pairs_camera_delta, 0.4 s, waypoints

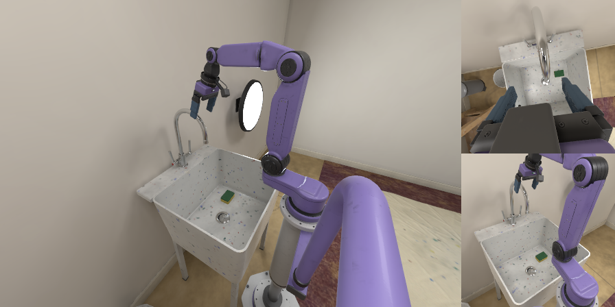R -120 -177 689, -32 69 65, 51 -45 73, 94. Camera 898, 0 -85 -53

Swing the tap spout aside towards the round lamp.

position x=-19 y=+29 z=+62 rotation rx=+4.1 ry=-3.3 rz=+5.2
